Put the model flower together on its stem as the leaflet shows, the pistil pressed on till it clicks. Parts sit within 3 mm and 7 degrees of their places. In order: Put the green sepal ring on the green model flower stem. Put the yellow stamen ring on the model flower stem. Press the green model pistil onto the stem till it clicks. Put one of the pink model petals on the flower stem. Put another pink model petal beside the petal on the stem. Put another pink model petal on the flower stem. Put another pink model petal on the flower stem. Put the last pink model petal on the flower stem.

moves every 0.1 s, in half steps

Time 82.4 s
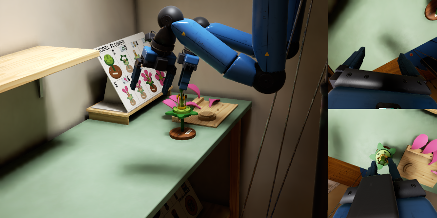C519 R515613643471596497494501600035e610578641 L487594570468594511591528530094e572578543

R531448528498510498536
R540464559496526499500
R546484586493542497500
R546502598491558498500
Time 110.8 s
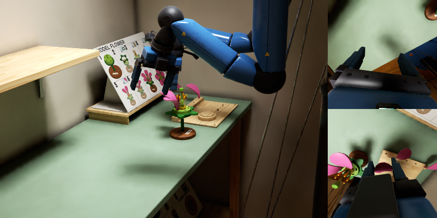C519 R507623674488599505486493599051e588573649 L487594570468594511591528531094e572578543

R532466450513428513500
R533466448513428513500
R537466443513430512500
R538468438512430510500
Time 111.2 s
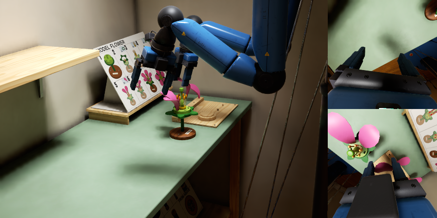C519 R514615661476597505439480576051e603577644 L487594570468594511591528530094e572578543

R540470438511428506500
R539472436511428502500
R539474436510430498500
R535476437511430494500
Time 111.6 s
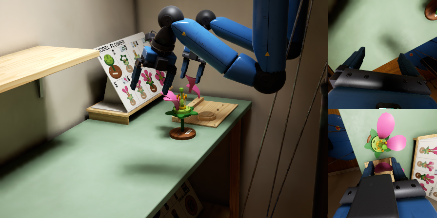C519 R523609647474596500408475531051e613578641 L487594570467594511591528530094e572578543

R533480435510428492500
R529484434508428490500
R522488434508432490500
R510498434506440490500
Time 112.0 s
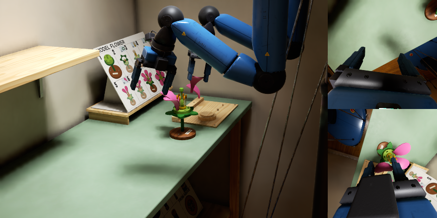C519 R529606635481598495403480484051e614578641 L487594570467594511591528530094e572578543

R498512437505448493500
R484530456503462495500
R474544477501478496500
R480540494500490498500
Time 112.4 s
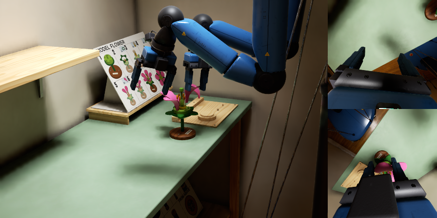C519 R525613624488599493412486455051e609578640 L487594570467594511591528531094e572578543

R491528506
R497518507
R499510504
R500504502
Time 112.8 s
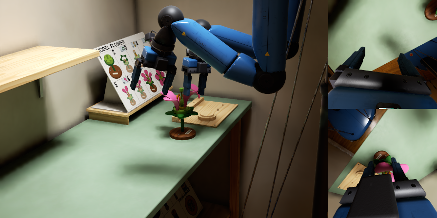C519 R525617626488599493412486454051e609578640 L487594570467594511591528530094e572578543

R498502502
R498502500
hold
R500500500
hold
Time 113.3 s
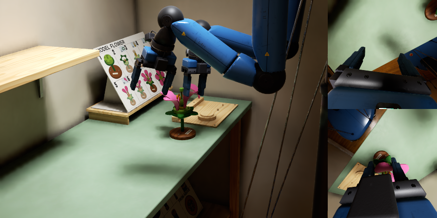C519 R524617626488599493412486454051e609578640 L487594570468594511591528530094e572578543

hold
R502502500502500500500
R502506500
R500510498
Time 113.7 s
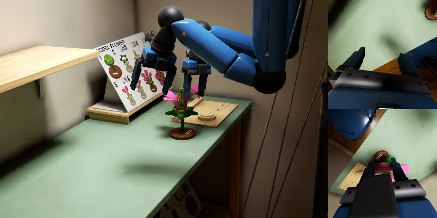C519 R525618626488599494412486454051e609578640 L487594570467594511591528530094e572578543

R500512500
R500510500
R500506502
R498504502
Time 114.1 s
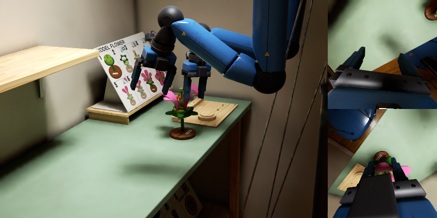C519 R524620626488599494412486454051e609578640 L487594570467594511591528530094e572578543

R499502504
R501502504
hold
R502504502
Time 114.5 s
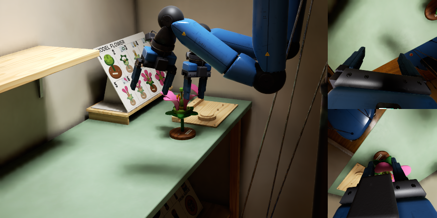C519 R524620626487599494412486454051e610578640 L487594570467594511591528531094e572578543

R504504501502500498500
R502506502503500495500
R498504498504500491500
R495504497506500489500
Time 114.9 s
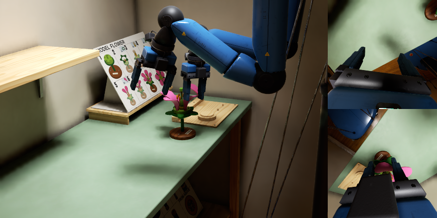C519 R524621626492600496412491453051e608578640 L487594570468594511591528531094e572578543

R495504497506500489500
R495506497506500490500
R495506497504500491500
R498506498503500493500
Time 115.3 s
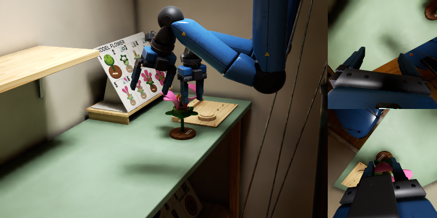C519 R523623625499600500412499453051e602577639 L487594570467594511591528530094e572578543

R498506498
R500506500
R500502500
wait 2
R500500500500500500510
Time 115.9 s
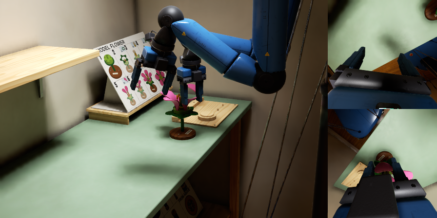C519 R523624625500600500412500453051e601577638 L487594570467594511591528530094e572578543

hold
hold
hold
R500494500
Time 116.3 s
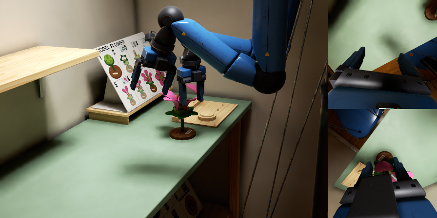C519 R523624625500600500412500453061e601577638 L487594570467594511591528530094e572578543

R500480500
R499466504500502500500
R494458518500506502500
R487460536498516509509
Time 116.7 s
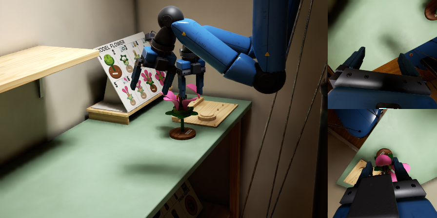C519 R522617627499600500411499455061e600577639 L487594570467594511591528530094e572578543

R481470555495534515500
R476484567494548520500
R476492569493558522500
R478498568492564520500
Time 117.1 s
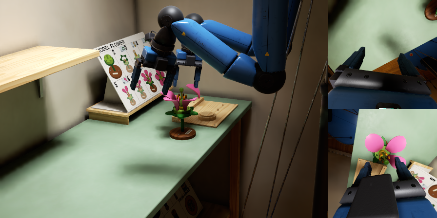C519 R518613641485599498402485488070e603577641 L487594570468594511591528530094e572578543

R476500569492566518500
R477502571491568514500
R480504574492568508500
R480506578492568500500
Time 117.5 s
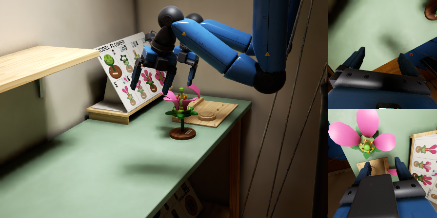C519 R512614659475597503414476545070e604577643 L487594570467594511591528531094e572578543

R483508580492568492500
R486510577493566485500
R489512572494564481500
R492512565493564477500
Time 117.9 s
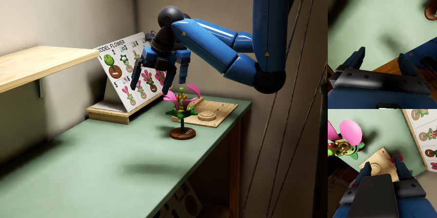C519 R509616676490599506446489583070e592575648 L487594570467594511591528530094e572578543

R493512561491564477500
R494512557491566479500
R495514552494566481500
R493518551494566483500
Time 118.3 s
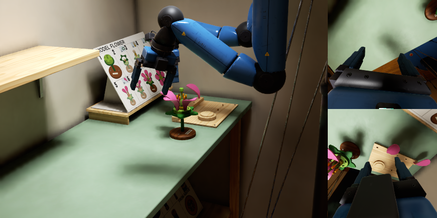C519 R508620688508600500493500600070e578569656 L487594570467594511591528530094e572578543

R493522551492566483500
R495526550493562485500
R494536548495554489500
R496544538496542493500
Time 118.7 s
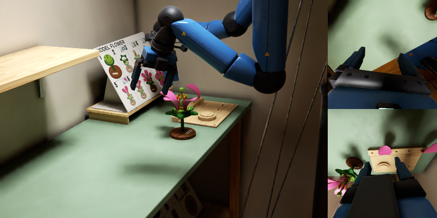C519 R506627699516598490537504593070e568560666 L487594570467594511591528530094e572578543

R503544522499526496500
R506538509500512498500
R504526501
R502516498
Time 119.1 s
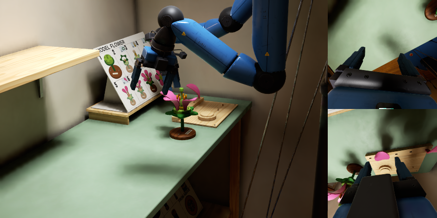C519 R507635701517598487545504589070e564557670 L487594570467594511591528530094e572578543

R502510498
R500506500
R502504500
hold
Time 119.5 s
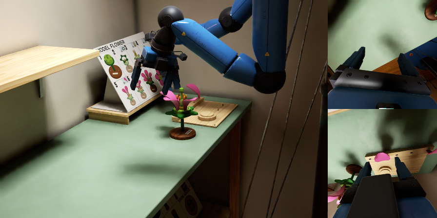C519 R507636700516598487545504589070e564557670 L487594570468594511591528530094e572578543

hold
R503512497
R505526495
R505532493
